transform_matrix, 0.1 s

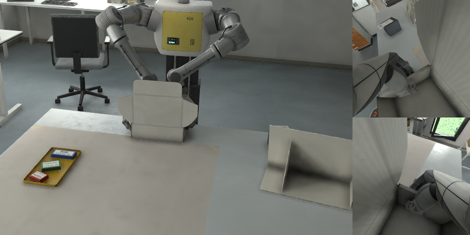R 617 -180 38, 38 25 -89, 4 -97 -25, 18, tips 16 34 133, 24 68 134, 7 69 134, -11 69 131. L 602 53 59, 22 -24 -95, -15 -97 21, 24, tips 15 -30 134, 25 -71 136, 6 -71 135, -11 -71 131. Base. Camera 2405 125 975, -90 -5 -44, -8 100 3
right matrix: 0.923 0.042 0.384 0.617 -0.058 -0.968 0.245 -0.180 0.381 -0.249 -0.890 0.038; gripper: 0.018; thumb: 0.016 0.034 0.133; index: 0.024 0.068 0.134; middle: 0.007 0.069 0.134; ring: -0.011 0.069 0.131
left matrix: 0.964 -0.146 0.221 0.602 -0.092 -0.967 -0.236 0.053 0.248 0.207 -0.946 0.059; gripper: 0.024; thumb: 0.015 -0.030 0.134; index: 0.025 -0.071 0.136; middle: 0.006 -0.071 0.135; ring: -0.011 -0.071 0.131
base: 0.000 0.000 0.000

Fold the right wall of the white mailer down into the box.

right matrix: 0.923 0.041 0.383 0.618 -0.058 -0.968 0.244 -0.181 0.380 -0.247 -0.891 0.036; gripper: 0.004; thumb: 0.017 0.050 0.128; index: 0.023 0.060 0.132; middle: 0.007 0.065 0.133; ring: -0.011 0.067 0.130
left matrix: 0.965 -0.161 0.209 0.603 -0.089 -0.945 -0.314 0.053 0.248 0.285 -0.926 0.078; middle: 0.006 -0.070 0.135; ring: -0.011 -0.072 0.131
